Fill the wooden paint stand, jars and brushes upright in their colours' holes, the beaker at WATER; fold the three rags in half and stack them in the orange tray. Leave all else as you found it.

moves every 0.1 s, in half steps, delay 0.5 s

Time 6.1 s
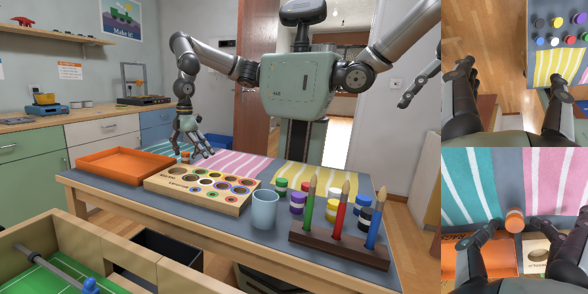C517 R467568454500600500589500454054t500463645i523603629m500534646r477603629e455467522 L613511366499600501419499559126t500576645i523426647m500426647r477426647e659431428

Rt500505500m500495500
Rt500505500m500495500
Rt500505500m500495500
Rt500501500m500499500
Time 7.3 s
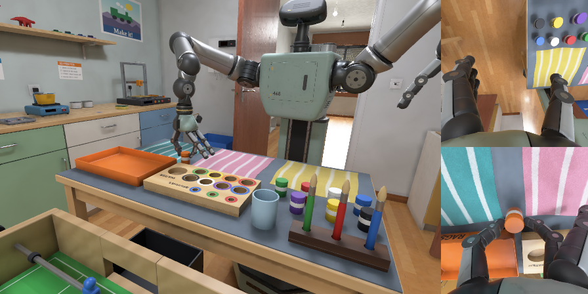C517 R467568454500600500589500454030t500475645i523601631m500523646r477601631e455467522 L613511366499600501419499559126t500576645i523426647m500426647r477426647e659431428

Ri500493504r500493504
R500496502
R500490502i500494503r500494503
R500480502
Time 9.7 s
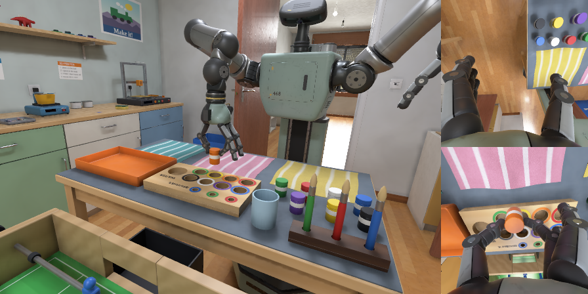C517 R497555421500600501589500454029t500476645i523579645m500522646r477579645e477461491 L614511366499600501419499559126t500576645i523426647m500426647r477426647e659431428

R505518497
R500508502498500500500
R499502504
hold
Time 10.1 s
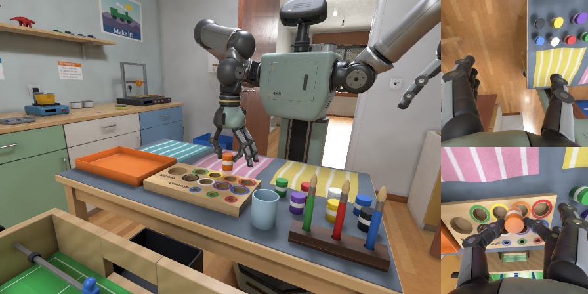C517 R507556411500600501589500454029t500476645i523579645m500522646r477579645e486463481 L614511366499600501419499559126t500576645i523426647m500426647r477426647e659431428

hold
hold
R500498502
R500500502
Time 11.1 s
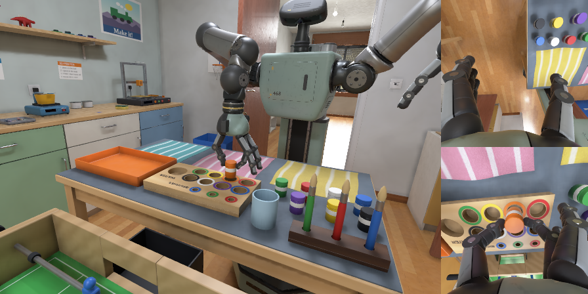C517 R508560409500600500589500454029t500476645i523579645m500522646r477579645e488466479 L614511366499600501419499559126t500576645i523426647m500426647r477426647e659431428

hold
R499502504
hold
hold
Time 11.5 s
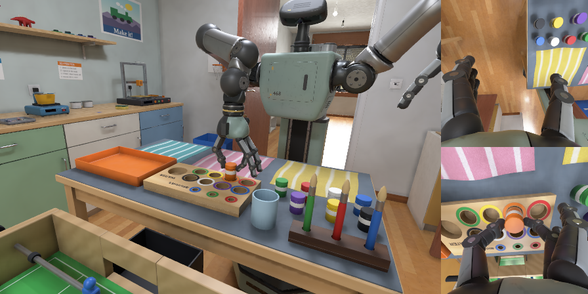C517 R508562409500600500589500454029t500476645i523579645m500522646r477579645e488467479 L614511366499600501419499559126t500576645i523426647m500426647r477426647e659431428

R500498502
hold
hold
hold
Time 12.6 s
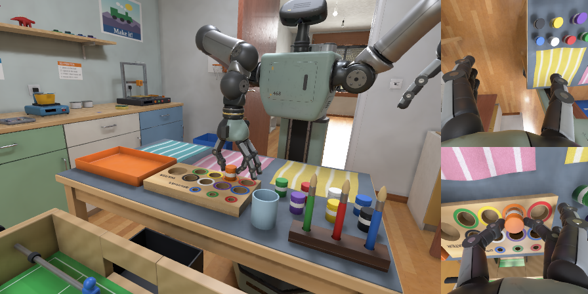C517 R508563409500600500589500454029t500476645i523579645m500522646r477579645e487468478 L614511366499600501419499559126t500576645i523426647m500426647r477426647e659431428

R501500504
hold
hold
Rt500507498m500490497
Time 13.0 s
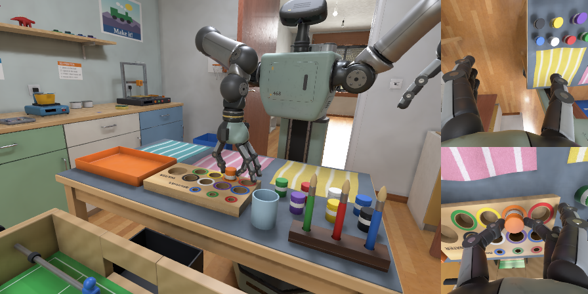C517 R508565409500600500589500454029t500476645i523579645m500522646r477579645e487469478 L613511366499600501419499559126t500576645i523426647m500426647r477426647e659431428

Rt500499500m500499500
Rm500501500
hold
Rt500499500m500501500
hold
Rt500495500i500502499m500505500r500502499
Rt500491500i500512494m500508500r500512494
Rt500489500i500514492m500511500r500514492
Rt500492500i500514492r500514492
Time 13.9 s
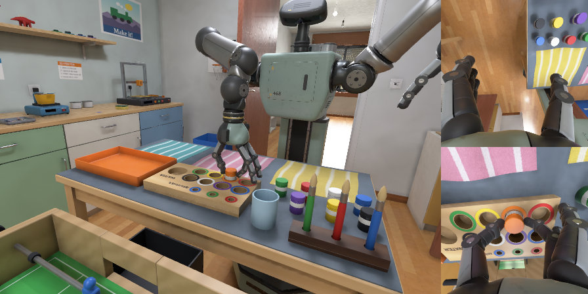C517 R509566409500600500589500454032t500474645i523579645m500524647r477579645e487470478 L614511366499600501419499559126t500576645i523426647m500426647r477426647e659431428

Ri500513491r500513491
Ri500510492r500510492
hold
Ri500503497r500503497
Ri500504496r500504496
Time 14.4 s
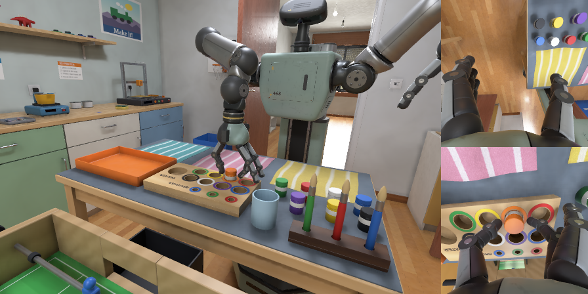C517 R509566409500600500589500454047t500467645i523588640m500531647r477588640e487470478 L614511366499600501419499559126t500576645i523426647m500426647r477426647e659431428

Ri500504496r500504496
hold
R498496502 L499496504
R498490502e505490497 L499488504e495492497
R501480504e505480497 L501478504e495482497
R501470504e505472497 L501470504e497472495
R501464504e503466495 L501464504e495464495
R498454502e504460497 L498454502e493458495
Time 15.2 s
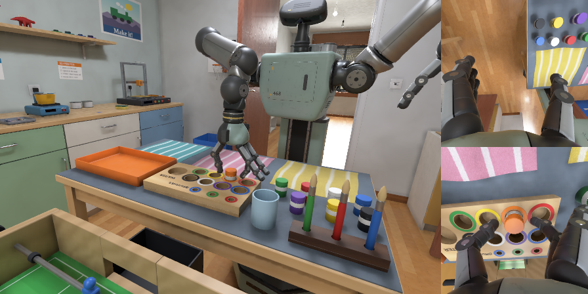C517 R509566409500600500589500454056t500462645i523600632m500536647r477600632e487470478 L614511366499600501419499559126t500576645i523426647m500426647r477426647e659431428

R498448502e504458497 L498446502e492454500
R500446502e504456499 L499444504e490454500
R501456504e504460497 L501454504e493460497
R499460504e504464497 L500460502e495462495
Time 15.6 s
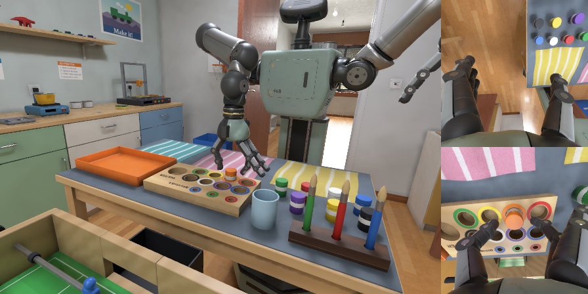C517 R509562409500600500589500454056t500462645i523599632m500536647r477599632e487465478 L614507367499600501419499559126t500576645i523426647m500426647r477426647e659428428

R498458502e504464497 L500460502e495460495
R500454502e504460497 L498456502e495458497
R501458504e504462497 L499458504e497460495
R499458504e504462497 L499456506e495460497
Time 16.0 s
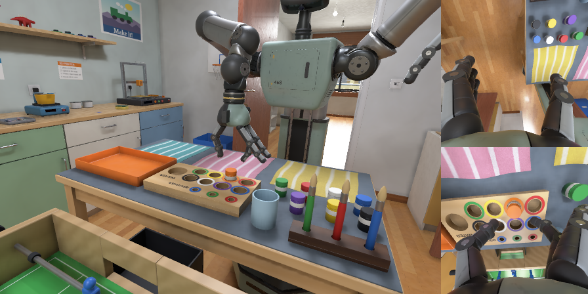C517 R509552409500600500589500454056t500462645i523599632m500536647r477599632e488456478 L613496366499600501419499559126t500576645i523426647m500426647r477426647e658418428

R499458504e504464497 L501458504e495460497
R498460502e503464495 L500460502e495460495
R500458502e505462495 L498458502e495460495
R500458502e505462495 L499456504e495460495
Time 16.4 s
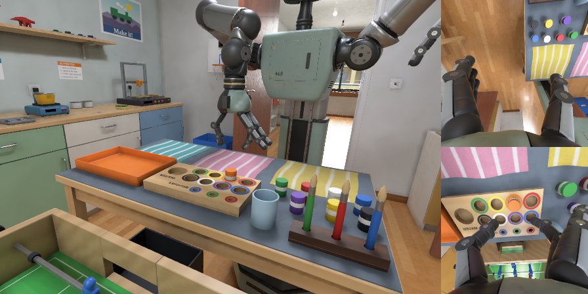C517 R509543409500600500589500454056t500462645i523599632m500536647r477599632e488447478 L614488366499600501419499559126t500576645i523426647m500426647r477426647e658409428

R501458504e504462497 L499456504e495460497
R499456504e504460497 L501456504e495458497
R499454504e504460497 L501454504e495458497
R499458504e504462497 L499456504e495460495
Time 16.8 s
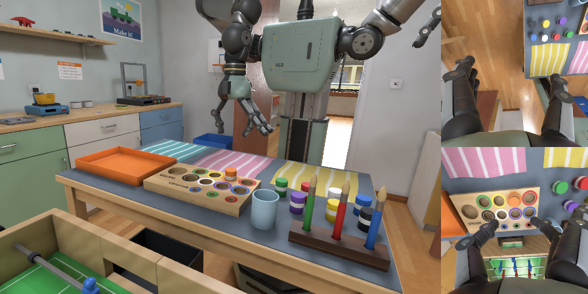C517 R508534409500600500589500454056t500462645i523599632m500536647r477599632e487438478 L614479366499600501419499559126t500576645i523426647m500426647r477426647e658400428

R501460504e503464495 L499458504e495460495
R501456504e503462495 L499458504e495458495
R499454504e505460497 L501456504e493458495
R499458504e505460497 L501456504e493460495
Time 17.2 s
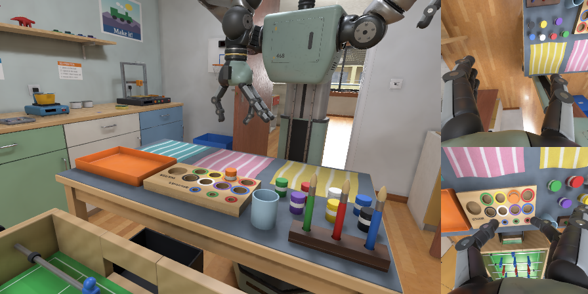C517 R509525409500600500589500454056t500462645i523599632m500536647r477599632e488429478 L614470366499600501419499559126t500576645i523426647m500426647r477426647e658391428

R501460504e505464495 L499458504e495462495
R500460502e505464495 L499460504e495460495
R498464502e503466495 L499464504e496462493
R499474504e503474493 L499472504e498470490
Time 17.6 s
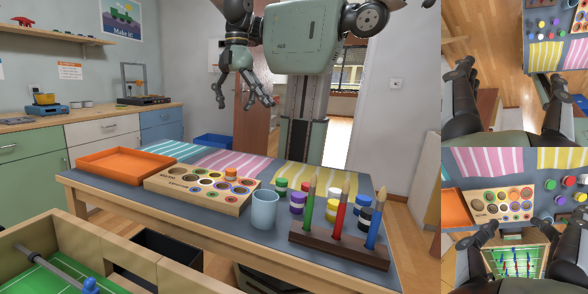C517 R509516409500600500589500454056t500462645i523599632m500536647r477599632e487420478 L613461366499600501419499559126t500576645i523426647m500426647r477426647e659382428

R499484504e503486495 L500484502e496482493
L500492502e495494495
hold
hold
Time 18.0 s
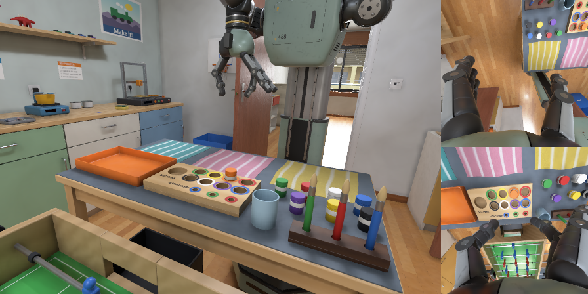C517 R509507409500600500589500454056t500462645i523599632m500536647r477599632e488411478 L614452366499600501419499559126t500576645i523426647m500426647r477426647e659373428

R501496504
B501496500
B503485500
B506471500
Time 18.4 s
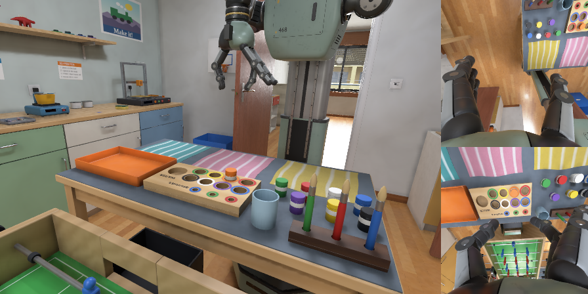C517 R508504409500600500589500454056t500462645i523599632m500536647r477599632e487407478 L614449366499600501419499559126t500576645i523426647m500426647r477426647e659369428

B510457500
B512448500
B513443500
B512443499
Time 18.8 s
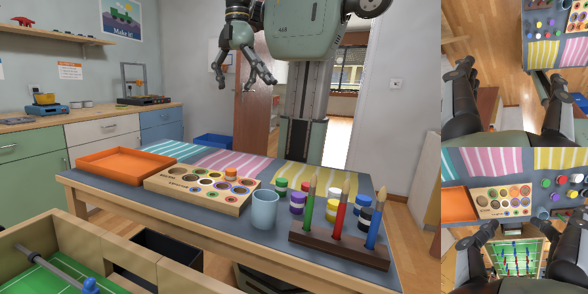C517 R508504409500600500589500454056t500462645i523599632m500536647r477599632e487407478 L613449366499600501419499559126t500576645i523426647m500426647r477426647e659369428

B512446500
B510455500
B508466500
B504480500
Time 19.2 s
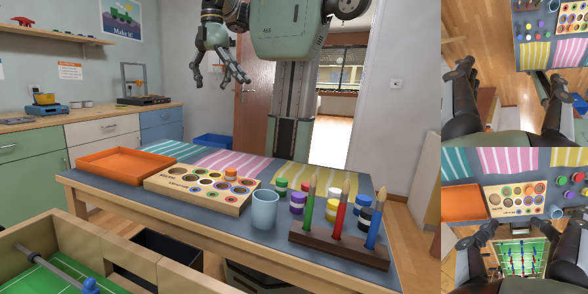C517 R489504417500600500589500454056t500462645i523599632m500536647r477599632e470407485 L594448375500600501419499559126t500576645i523426647m500426647r477426647e642369435

hold
hold
hold
hold
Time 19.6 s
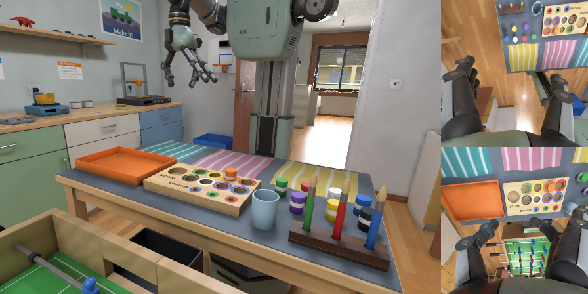C517 R468504427500600500589499454056t500462645i523599632m500536647r477599632e450407494 L573448384500600501419499559126t500576645i523426647m500426647r477426647e622369444

hold
hold
L493496508
hold
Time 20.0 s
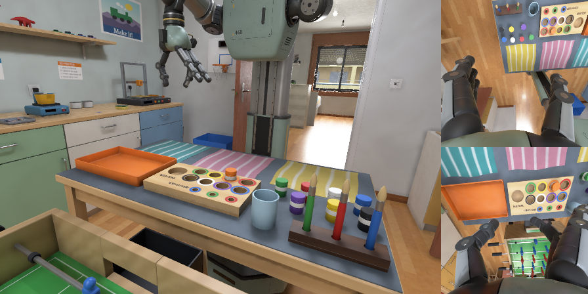C517 R466504428500600500589500454056t500462645i523599632m500536647r477599632e445407497 L571448385499600501419499559126t500576645i523426647m500426647r477426647e617369446

hold
R499498506
R491498514
R481500524
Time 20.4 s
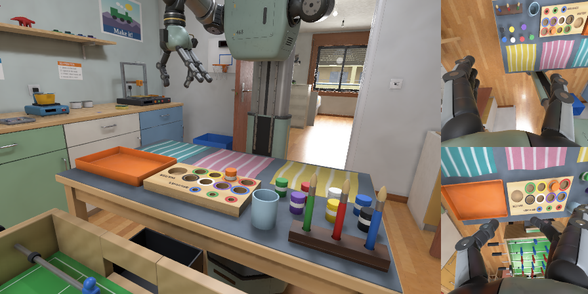C517 R466504428500600500589500454056t500462645i523599632m500536647r477599632e445407497 L571448385499600501420499559126t500576645i523426647m500426647r477426647e617369446

R474500534
R468500543
R462498551
R455500558 L501498504
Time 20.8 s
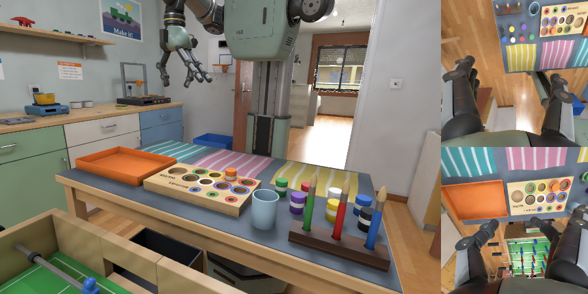C517 R466504428500600500589500454056t500462645i523599632m500536647r477599632e445407497 L572449385499600501419499559126t500576645i523426647m500426647r477426647e617369446

R450500566
R447500570e453490557
R446500573e455490560
R447502570e457496560
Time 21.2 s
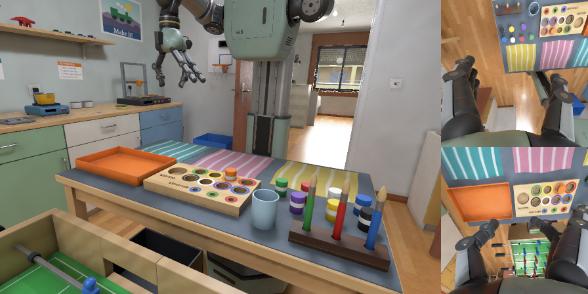C517 R460504435500600500589500454056t500462645i523599632m500536647r477599632e438406502 L571448385499600501420499559126t500576645i523426647m500426647r477426647e617369446

R445502571e458500562
R445502571e462500563
R445502571e467498566
R447500570
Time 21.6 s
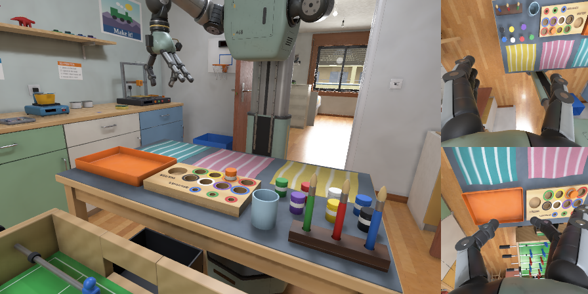C517 R449504449500600500589500454056t500462645i523599632m500536647r477599632e427404514 L571448385499600501419499559126t500576645i523426647m500426647r477426647e617369446

R445500571
R445502571
R447502570
R449502570
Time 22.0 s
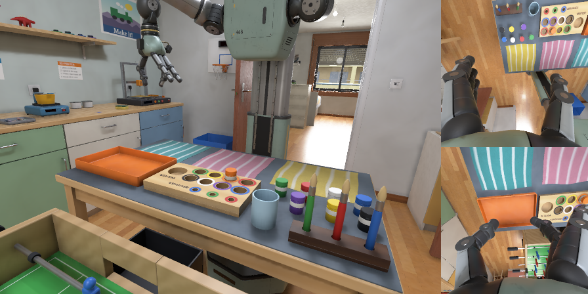C517 R437505464500600499589500454056t500462645i523599632m500536647r477599632e418403528 L571448385499600501419499559126t500576645i523426647m500426647r477426647e617369446

R448500566e487506564
R453502561e491504557
R460500553e494506550
R468500543
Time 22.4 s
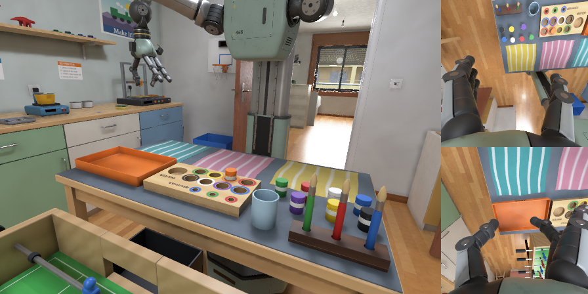C517 R425506478500600500589500454056t500462645i523599632m500536647r477599632e411404544 L571448385499600501419499559126t500576645i523426647m500426647r477426647e617369446

R474500534
R483500524
R489500517
hold
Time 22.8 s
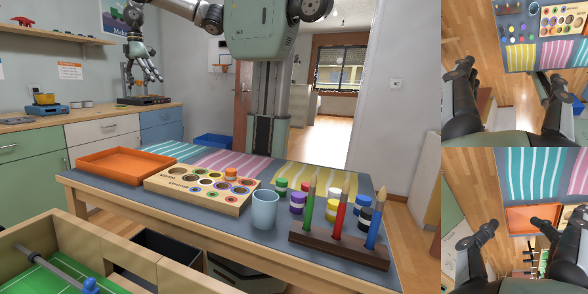C517 R415506492500600500589499454056t500462645i523599632m500536647r477599632e408406560 L571448385499600501419499559126t500576645i523426647m500426647r477426647e617369446

hold
hold
hold
hold
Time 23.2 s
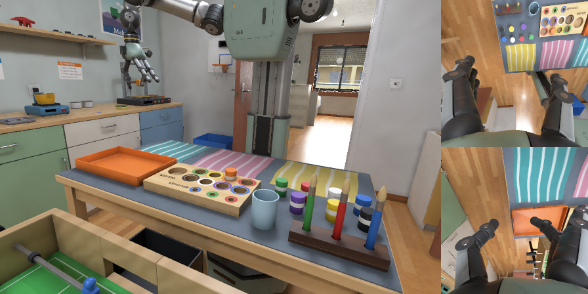C517 R410506498500600500589499454056t500462645i523599632m500536647r477599632e407408568 L571448385499600501419499559126t500576645i523426647m500426647r477426647e617369446

Li500495498r500495498
Li500487494r500487494
Li500477487r500477487
hold
Li500485489r500485489
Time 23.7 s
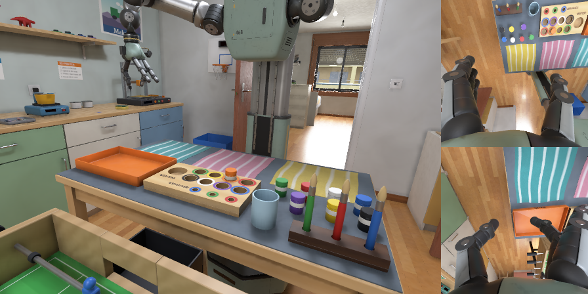C517 R409506499500600500589500454056t500462645i523599632m500536647r477599632e407408568 L571448385499600501419499559126t500576645i523426647m500426647r477426647e617369446

Li500492493r500492493
hold
hold
hold
L502498502
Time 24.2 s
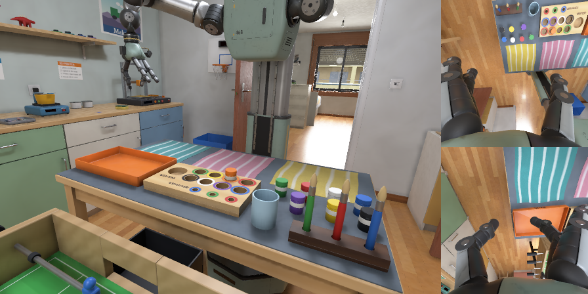C517 R409506499500600500589500454056t500462645i523599632m500536647r477599632e407408568 L571448385499600501419499559126t500576645i523406636m500426647r477406636e617369446

L510500500500498500500
L520502500498494502500
L528502498496490503500
L538504496496488503500
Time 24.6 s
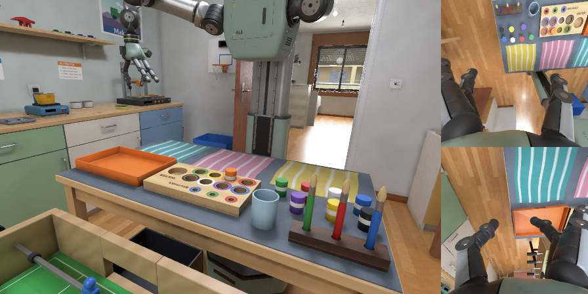C517 R409506499500600500589500454056t500462645i523599632m500536647r477599632e407408568 L571448385499600501419499559126t500576645i523398630m500426647r477398630e617369446

L546506494499486504500e524506509
L552510495499484504500e529508512
R500498502 L558516496497480505500e537516511
L563522497497478507500e545522511
